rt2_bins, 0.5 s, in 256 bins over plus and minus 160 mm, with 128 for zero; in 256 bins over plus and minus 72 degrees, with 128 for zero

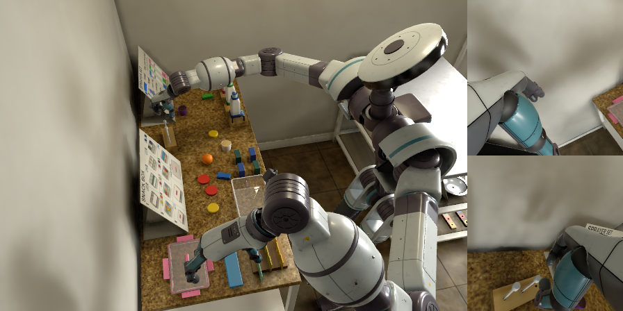R 782 -620 194, 0 0 -100, 76 -65 0, 16, tips 24 33 133, 26 84 135, 9 54 93. L 664 446 633, 0 0 -100, -100 0 0, 119, tips 21 14 152, 30 -130 154, 6 -130 154. Base. Camera 708 831 1398, -12 -67 -73, -98 21 -3

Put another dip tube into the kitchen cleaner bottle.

0 128 128 100 128 128 129 221 128 128 128 128 128 128 128 128 128 128 128 128 128 128 128 0 128 128 128 128 128 128 128 128 128 128 128 128
